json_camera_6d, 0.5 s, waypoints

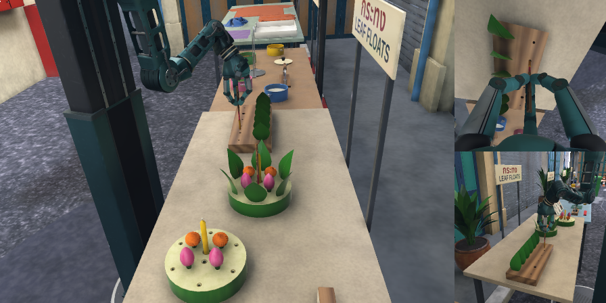R 36 -176 1233, 8 86 50, -90 -15 40, 2, tips 0 -10 152, 7 4 152, -9 5 152. Base. Camera 629, -8 -86 -50
{"arm": {"position": [0.036, -0.176, 1.233], "rotation": [-0.419, 0.488, -0.766, -0.904, -0.147, 0.401], "gripper": 0.002, "thumb": [0.000, -0.010, 0.152], "index": [0.007, 0.004, 0.152], "middle": [-0.009, 0.005, 0.152]}, "base": [0.000, 0.000, 0.000]}

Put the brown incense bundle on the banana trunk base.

{"arm": {"position": [0.075, -0.179, 1.056], "rotation": [-0.677, 0.458, -0.576, -0.711, -0.202, 0.674], "gripper": 0.000, "thumb": [0.000, -0.004, 0.149], "index": [0.000, 0.000, 0.148], "middle": [-0.002, 0.001, 0.148]}, "base": [0.000, 0.000, 0.000]}
